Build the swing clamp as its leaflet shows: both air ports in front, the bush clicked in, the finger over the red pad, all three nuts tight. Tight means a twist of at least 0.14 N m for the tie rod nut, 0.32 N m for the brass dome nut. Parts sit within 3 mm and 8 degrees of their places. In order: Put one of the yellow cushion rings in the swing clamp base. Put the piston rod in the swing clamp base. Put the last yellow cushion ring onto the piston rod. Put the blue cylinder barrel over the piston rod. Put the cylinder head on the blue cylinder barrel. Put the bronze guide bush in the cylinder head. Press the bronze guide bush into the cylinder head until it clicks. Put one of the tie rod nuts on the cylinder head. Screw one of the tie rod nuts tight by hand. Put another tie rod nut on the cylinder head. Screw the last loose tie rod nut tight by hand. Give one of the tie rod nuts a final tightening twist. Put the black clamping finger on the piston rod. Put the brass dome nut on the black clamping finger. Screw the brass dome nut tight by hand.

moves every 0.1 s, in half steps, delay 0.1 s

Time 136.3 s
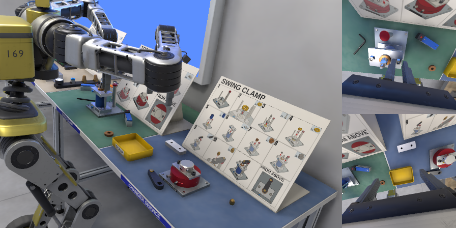C523 R502593501500600500559500419108e503548429 L446611557499600500561501421018e412536617

L500500500499388498500
L500500500499388498500e497500502
L500500500500388500500
L500500500500390500500
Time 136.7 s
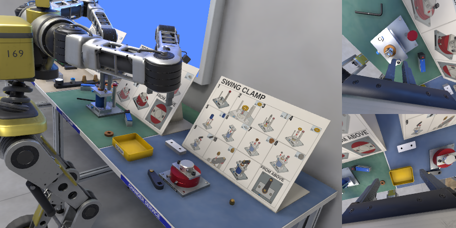C523 R502593501500600500559500419108e503548429 L446611557500600500600500491018e411536618

L500500500500388500500e502494496
L500500500500388500500
L500500500502388499500
L500500500502388499500
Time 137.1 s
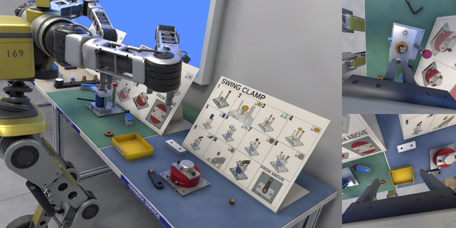C523 R502593501500600500559500419108e503548429 L446611557500600500574500567018e412535617

L500500500500388500500
L500500500500388500500e500496500
L500500500500388500500
L500500500500388500500
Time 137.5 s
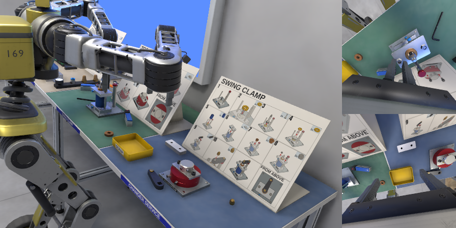C523 R502593501500600500559500419108e503548429 L446611557500600500501500600018e412535617

L500500500500388500500e502496496
L500500500502388499500
L500502500502394499500
L500510500500420500500
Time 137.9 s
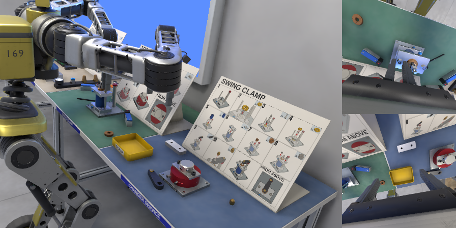C523 R502593501500600500559500419108e503548429 L446611557500600500427500568018e412535617

L500516500500448500500
L500512500500474500500
hold
L500500500
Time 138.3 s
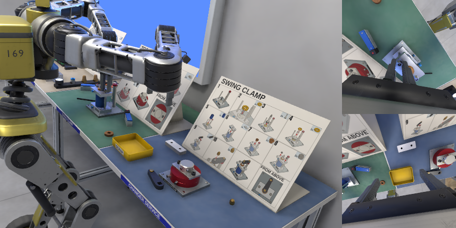C523 R502593501500600500559500419108e503548429 L446613557500600501405500532018e412536617

hold
L500500500500502500482
hold
L500500500500500500500
hold
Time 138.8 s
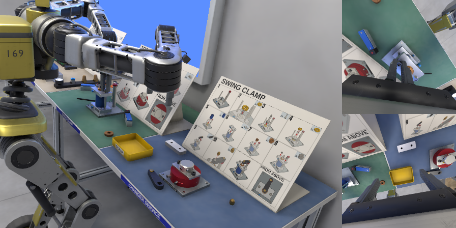C523 R502593501500600500559500419108e503548429 L446613558500600501405500532012e412536617

hold
hold
L502500499500544500500e500492500
L502500499500590500500
L503500498500608500500
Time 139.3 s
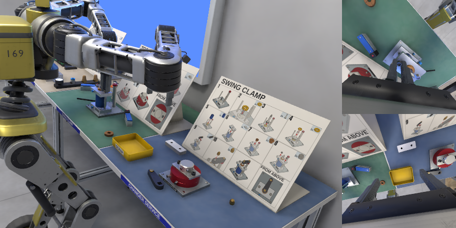C523 R502593501500600500559500419108e503548429 L446613558500600501414499551012e412536617

L503500498498610501500
L503500498498610501500e502498499
L503500498497610500500
L503500498499612498500
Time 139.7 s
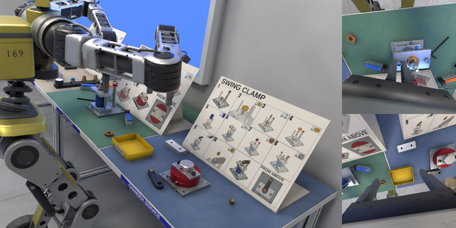C523 R502593501500600500559500419108e503548429 L446613558499600501476499597012e412536617

L503500498499612498500
L500500497498610501500e500496500
L500500497498610501500
L500500497498612501500
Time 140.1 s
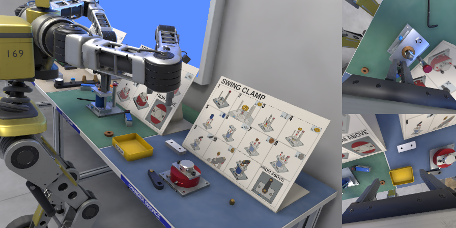C523 R502593501500600500559500419108e503548429 L446613558499600501554499584012e412536617

L500500497497612500500
L500500497498610501500e502500499
L500500497498610501500
L500500497498610501500
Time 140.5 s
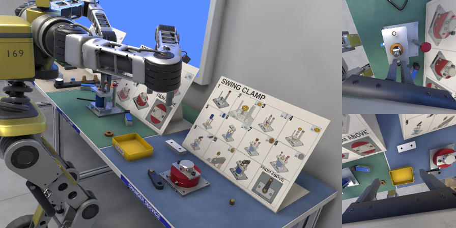C523 R502593501500600500559500419108e503548429 L446613558500600501598500520012e412536617

L500500497498612501500e500496500
L500500497498612501500
L500500497498610501500
L500500500498610501500
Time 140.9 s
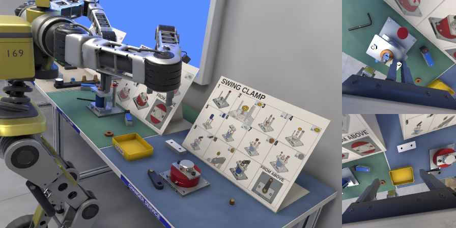C523 R502593501500600500559500419108e503548429 L446613558500600501582500442012e412535617

L500500500498610501500e500498497
L500500500498610501500
L500500500500608500500
L500500500500608500500
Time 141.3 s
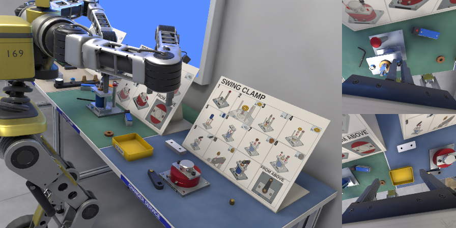C523 R502593500500600500559500419108e503548429 L446613558500600500515500401012e412535617

L502500499501610502500
L502500499501610502500e505492496
L502500499500602500500
L502500499500564500500
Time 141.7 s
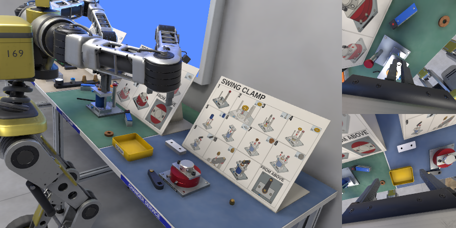C523 R502593501500600500559500419108e503548429 L446613558500600501439500421012e412536617

L503500500500524500500
hold
hold
L503500500500498500510
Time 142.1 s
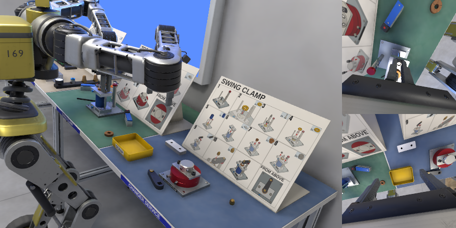C523 R502593501500600500559500419108e503548429 L446613558499600501425500434012e413535617

L503500500499498498506
L500500500
L497500500500500500500
L500498500500498500500
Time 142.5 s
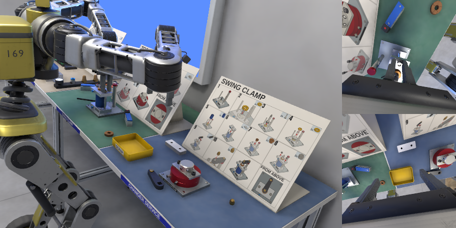C523 R502593501500600500559500419108e503548429 L446613558500600500425500434018e412535617

L500490500500484500500
L500484500500464500500
L499488498500434500500
L500496500500406500500
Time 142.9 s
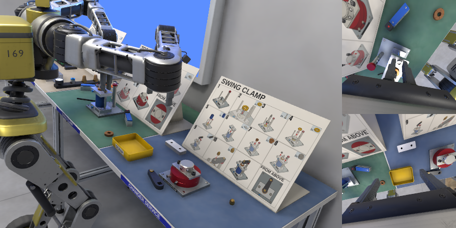C523 R502593501500600500559500419108e503548429 L446611558500600500439500421018e412535617

L500500500500390500500e502494496
L500500500500388500500
L500500500500388500500
L500500500500388500500
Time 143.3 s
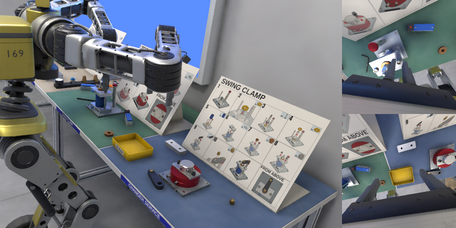C523 R502593500500600500559500419108e503548429 L446611557500600500513500401018e412534617

L500500500500388500500e502494496
L500500500500388500500
L500500500500388500500
L500500500500388500500
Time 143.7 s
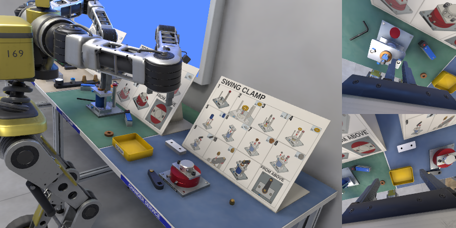C523 R502593500500600500559500419108e503548429 L446611557500600500582500443018e412533617

L500500500502388499500e502496499
L500500500502388499500
L500500500500388500500e500492497
L500500500500388500500
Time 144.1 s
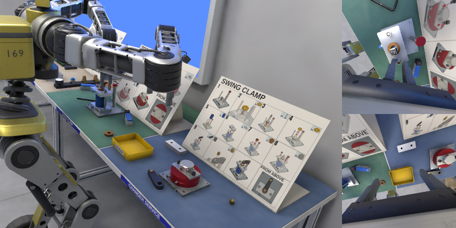C523 R502593501500600500559500419108e503548429 L446611557500600501598500522018e412533616

L500500500500388500500
L500500500500390500500
L500500500500390500500e502494496
L500500500502388499500
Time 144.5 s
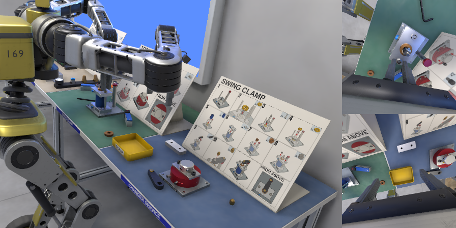C523 R502593501500600500559500419108e503548429 L446611558499600500551500586018e412532616

L500500500502388499500
L500500500500388500500
L500500500500388500500
L500500500502388499500e502490496
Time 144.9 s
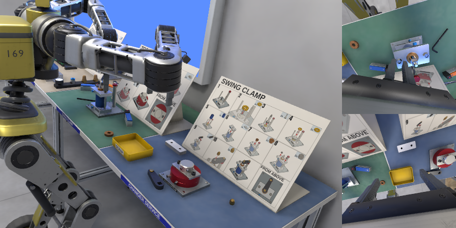C523 R502593501500600500559500419108e503548429 L446611558500600500471500596018e412531616

L500500500502388499500
L500500500500394500500
L500510500500418500500
L500516500500448500500
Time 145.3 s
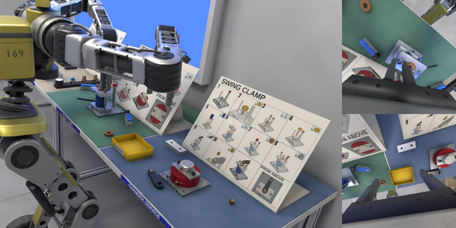C523 R502593501500600500559500419108e503548429 L446611558500600500412500547018e412530616

L500512500500476500500
L500504500500492500500
hold
hold
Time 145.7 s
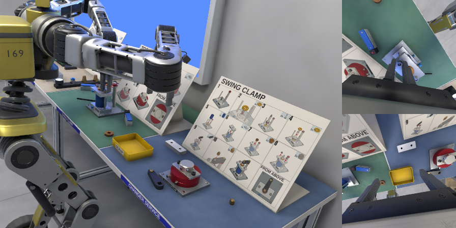C523 R502593501500600500559500419108e503548429 L446613558500600500405500531018e413532616

L500500500500500500482
hold
L502500499
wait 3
L502500499500546500500e502496499
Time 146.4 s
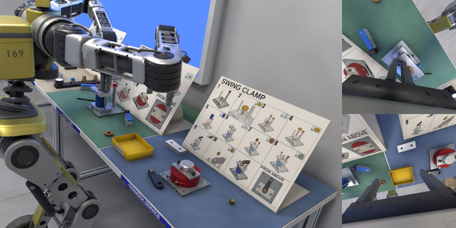C523 R502593501500600500559500419108e503548429 L446613558500600501405499531012e413532616

L502500499500590500500
L502500499500608500500
L502500499498610501500e500500500
L502500499498610501500
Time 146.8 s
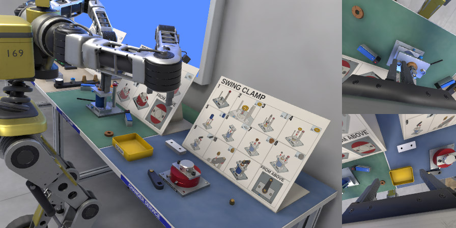C523 R502593501500600500559500419108e503548429 L446613558500600501433499574012e413532615

L502500499498610501500
L502500499499610498500
L502500499499610498500e498500501
L502500499498610501500
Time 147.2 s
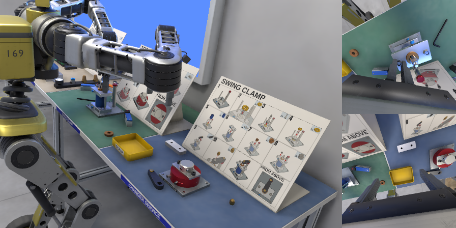C523 R502593501500600500559500419108e503548429 L446613558500600501507499600012e413532616

L502500499498608501500
L502500499500608500500
L502500499499610498500e500498497
L502500499498610501500
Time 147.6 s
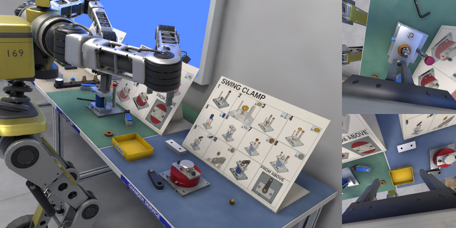C523 R502593501500600500559500419108e503548429 L446613558499600501577500564012e413533616

L500500500498608501500
L500500500498608501500
L502500499500610500500e502500499
L502500499500610500500
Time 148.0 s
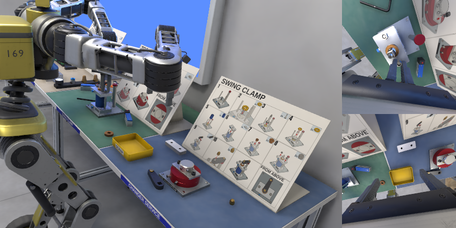C523 R502593501500600500559500419108e503548429 L446613558500600501599501489012e413533616

L502500499498610501500
L500500500498608501500e498500501
L502500499498608501500
L502500499500610500500
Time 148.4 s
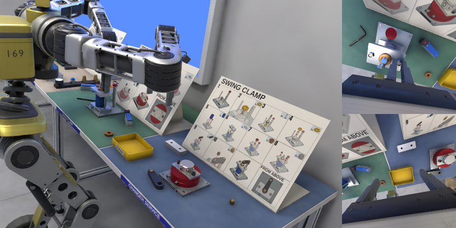C523 R502593501500600500559500419108e503548429 L446613558500600500561501420012e413533616

L502500499500610500500
L502500499500608500500e500498500
L502500499498608501500
L502500499498610501500
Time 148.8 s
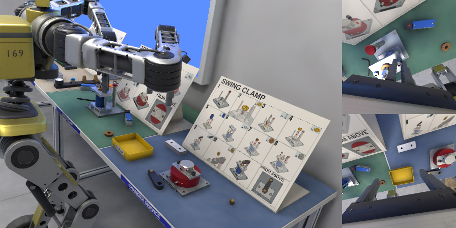C523 R502593501500600500559500419108e503548429 L446613558500600501485501401012e413533616

L502500499500602500500e502500499
L502500499500564500500
L502500499500524500500
hold
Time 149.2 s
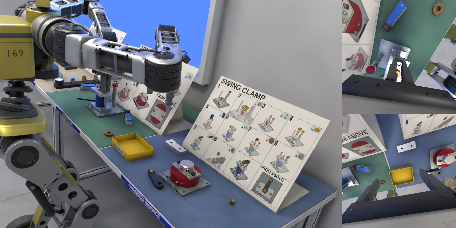C523 R502593501500600500559500419108e503548429 L446613558500600501426500432012e413533616

hold
L502500499499500498510
L502500499499500498506
L502500499500498500500
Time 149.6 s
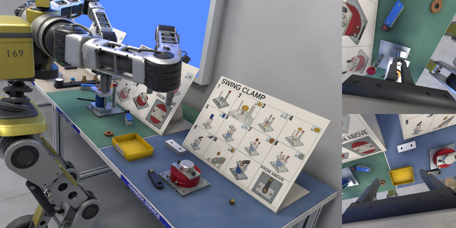C523 R502593501500600500559500419108e503548429 L446613558500600501425500434014e413533616

hold
L498498501500496500500
L498492501500484500500
L500484500500466500500
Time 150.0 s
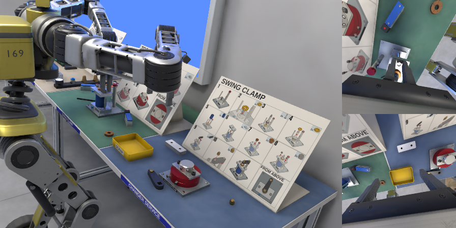C523 R502593501500600500559500419108e503548429 L446613557500600501425500433018e413533616

L500488500500434500500e497488500
L500494500500404500500e499490498
L500500500500390500500
L500500500500388500500
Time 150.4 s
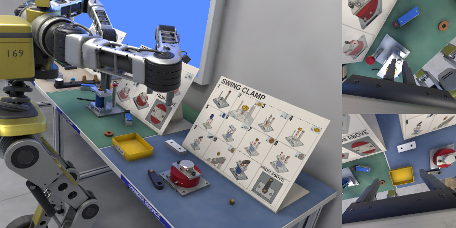C523 R502593501500600500559500419108e503548429 L446611558500600500463500407018e412531616

L500500500500388500500e500494497
L500500500500388500500
L500500500502388499500
L500500500502388499500
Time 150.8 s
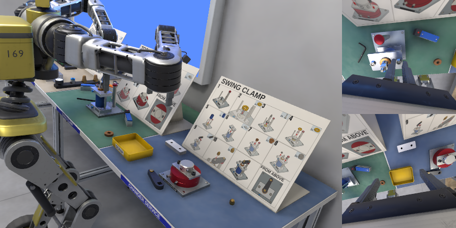C523 R502593500500600500559500419108e503548429 L446611558499600500543501410018e412531616

L500500500500390500500e502494496
L500500500499388498500
L500500500499388498500
L500500500500388500500e500494497
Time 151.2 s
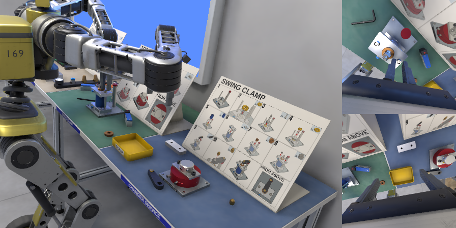C523 R502593501500600500559500419108e503548429 L446611558500600500596500470018e412530615

L500500500500388500500
L500500500502388499500
L500500500500388500500
L500500500500388500500e502492496
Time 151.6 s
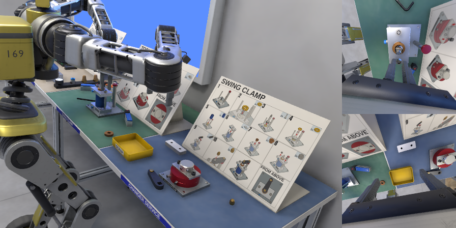C523 R502593500500600500559500419108e503548429 L446611558500600500586500550018e412529615

L500500500500388500500
L500500500500388500500
L500500500500388500500e500492497
L500500500502388499500
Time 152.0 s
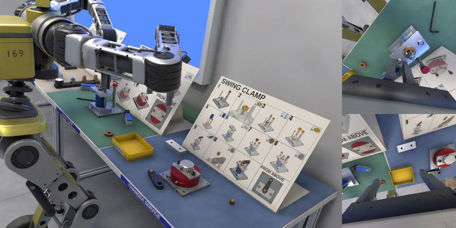C523 R502593501500600500559500419108e503548429 L446611558500600500522500598018e412528615

L500500500502390499500
L500500500500390500500
L500500500500388500500e503490493
L500502500500392500500
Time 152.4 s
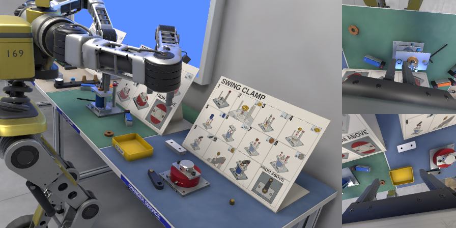C523 R502593501500600500559500419108e503548429 L446611558500600500443500582018e413527614

L500508500500418500500
L500516500500448500500
L500514500500476500500
hold
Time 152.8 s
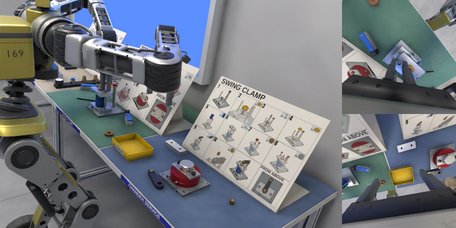C523 R502593501500600500559500419108e503548429 L446613558500600500406500535018e413526613

hold
L500498500500500500500
L500500500500500500482
L500500500
hold
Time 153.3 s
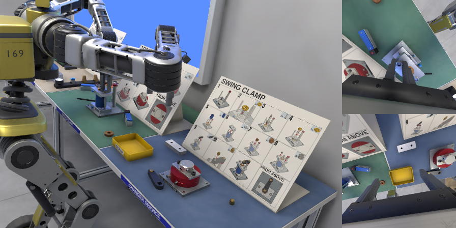C523 R502593501500600500559500419108e503548429 L446613558500600500405500532013e414526613

hold
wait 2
L502500499500544500500
L502500499500590500500e502500499
L502500499500608500500
